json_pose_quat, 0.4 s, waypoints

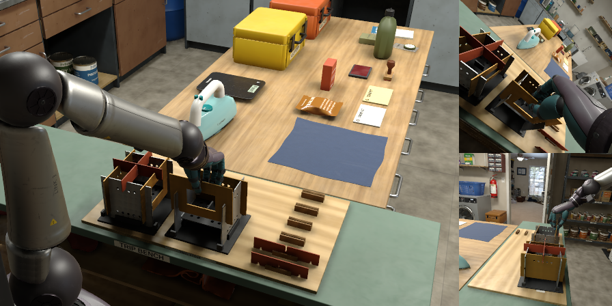R 480 -38 162, 10 0 -99, 96 26 10, 0, tips 16 40 124, 23 52 126, 5 51 124, -13 48 121, -27 49 109. Base. Camera -379 -576 886, 75 40 -53, 49 -87 2
{"arm": {"position": [0.480, -0.038, 0.162], "rotation": [0.041, 0.606, 0.793, 0.030], "gripper": 0.000, "thumb": [0.016, 0.040, 0.124], "index": [0.023, 0.052, 0.126], "middle": [0.005, 0.051, 0.124], "ring": [-0.013, 0.048, 0.121], "little": [-0.027, 0.049, 0.109]}, "base": [0.000, 0.000, 0.000]}

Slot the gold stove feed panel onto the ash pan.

{"arm": {"position": [0.481, -0.038, 0.149], "rotation": [0.033, 0.606, 0.794, 0.019], "thumb": [0.016, 0.058, 0.117], "index": [0.020, 0.039, 0.120], "middle": [0.005, 0.048, 0.122], "ring": [-0.012, 0.044, 0.119], "little": [-0.027, 0.050, 0.109]}, "base": [0.000, -0.001, 0.000]}
